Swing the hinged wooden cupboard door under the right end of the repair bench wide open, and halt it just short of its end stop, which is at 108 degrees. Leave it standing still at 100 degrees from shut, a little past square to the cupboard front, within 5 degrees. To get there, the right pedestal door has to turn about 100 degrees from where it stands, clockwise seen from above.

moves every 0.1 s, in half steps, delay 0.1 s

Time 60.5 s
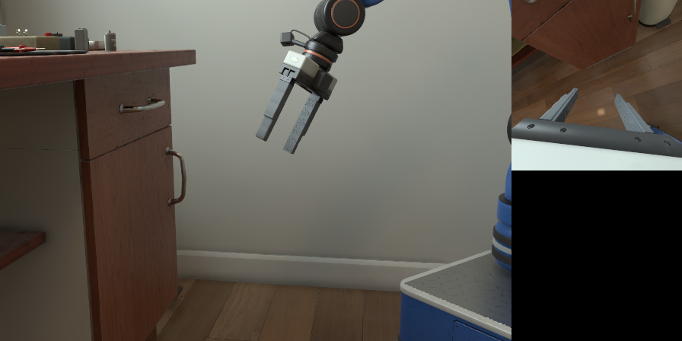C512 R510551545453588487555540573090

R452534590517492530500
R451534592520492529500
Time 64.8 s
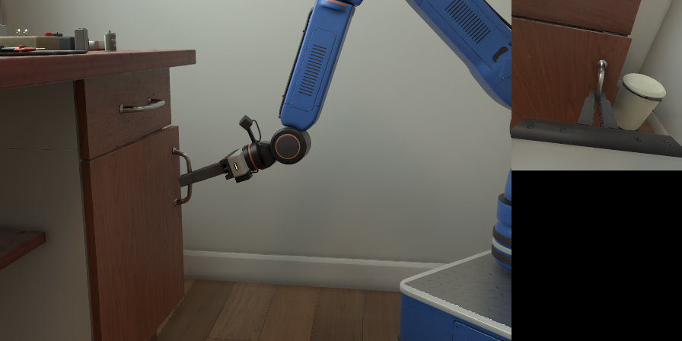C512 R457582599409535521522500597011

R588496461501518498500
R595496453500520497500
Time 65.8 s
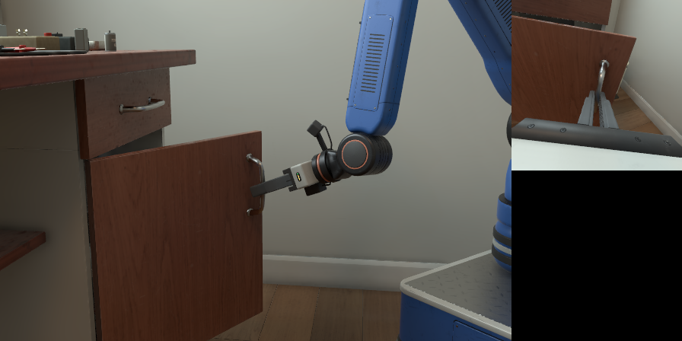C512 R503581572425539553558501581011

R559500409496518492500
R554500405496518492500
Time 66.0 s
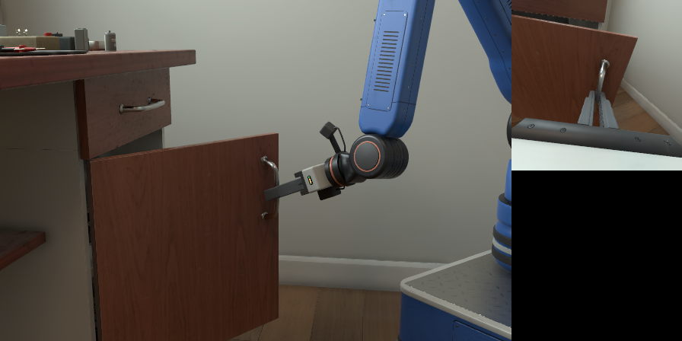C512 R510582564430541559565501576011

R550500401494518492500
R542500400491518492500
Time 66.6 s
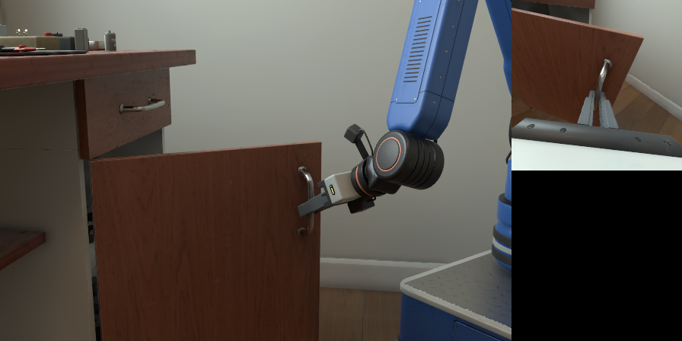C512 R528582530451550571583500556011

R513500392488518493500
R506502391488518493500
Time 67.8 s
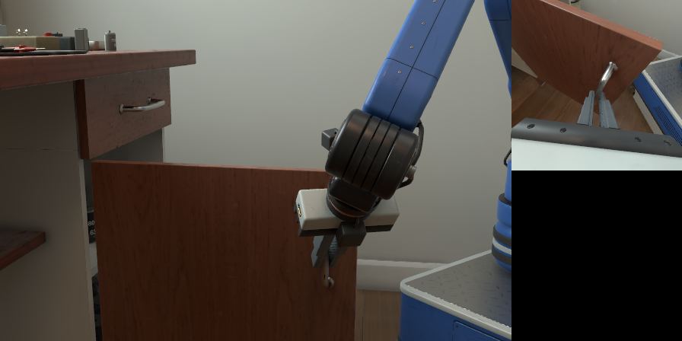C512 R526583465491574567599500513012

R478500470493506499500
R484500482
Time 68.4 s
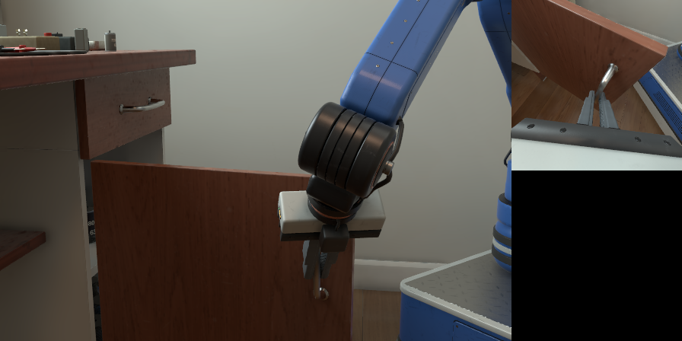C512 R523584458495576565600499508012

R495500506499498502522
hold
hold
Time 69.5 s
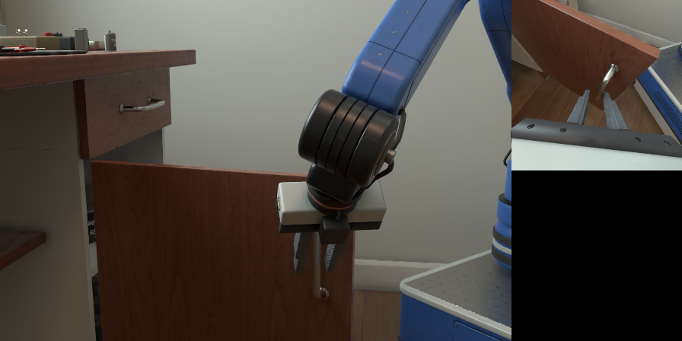C512 R523579454494577564600500509034

R497442428
R492450427
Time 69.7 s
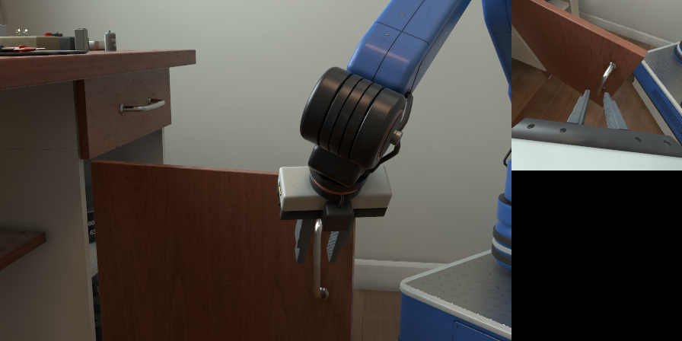C512 R522573447494577564600500509034

R489462432
R488474441
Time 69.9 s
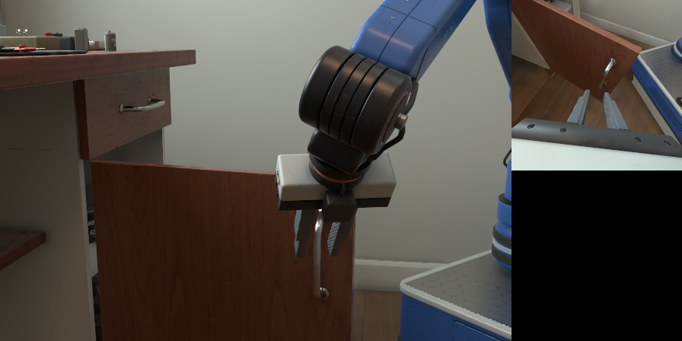C512 R521567437494577564600500509034

R490488456500500500500
R491494472
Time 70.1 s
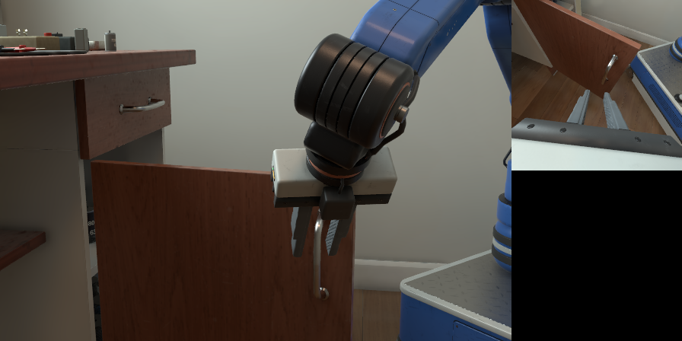C512 R520566433494577564600500509034

hold
R501496498
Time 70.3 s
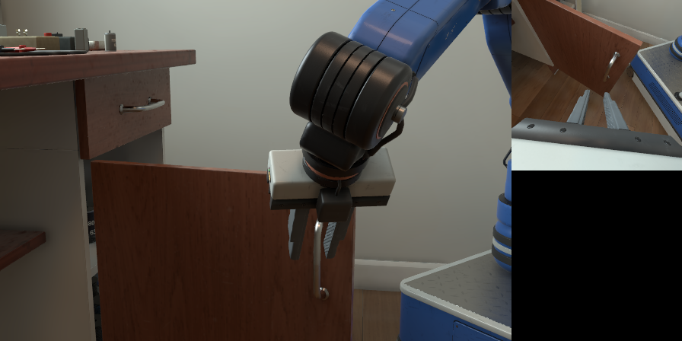C512 R519566431494577564600500509034

hold
hold
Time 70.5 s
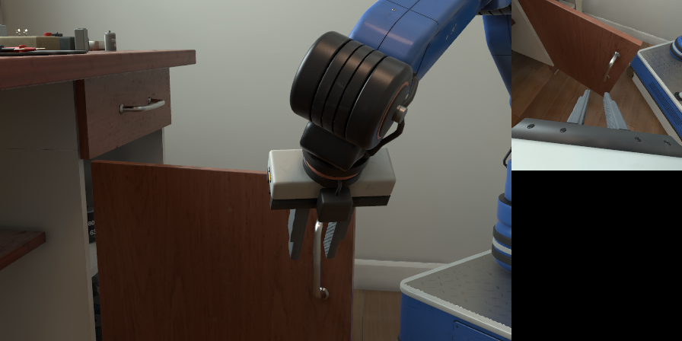C512 R519566431494577564600500509034

hold
hold
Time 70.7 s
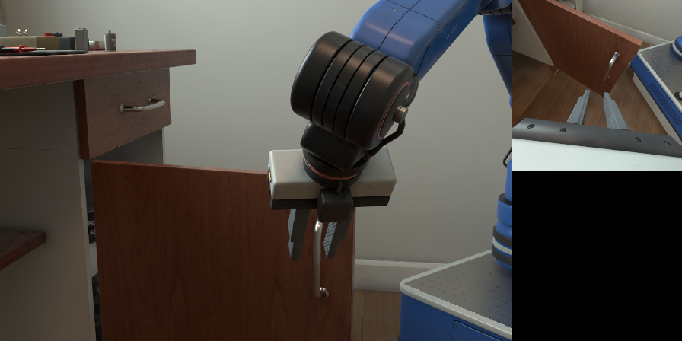C512 R519566431494577564600500509034

hold
hold
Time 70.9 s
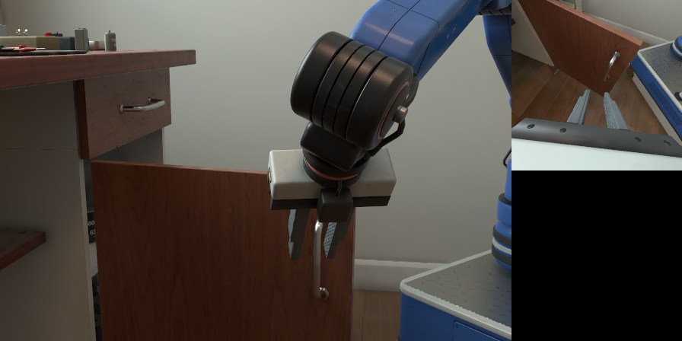C512 R519566431494577564600500509034

hold
hold
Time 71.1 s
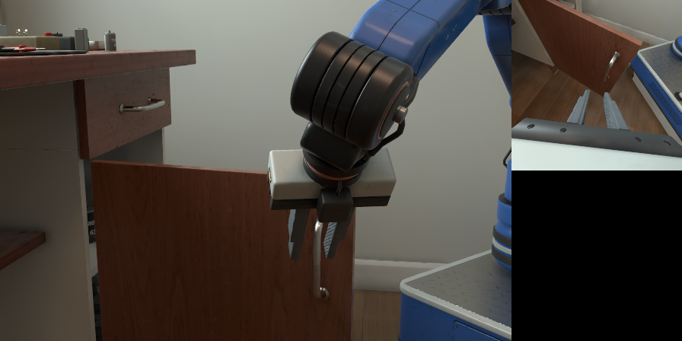C512 R519566431494577564600500509034

hold
hold
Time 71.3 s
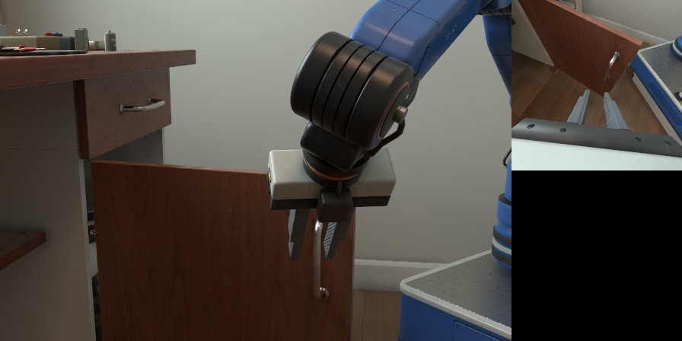C512 R519566431494577564600500509034

done
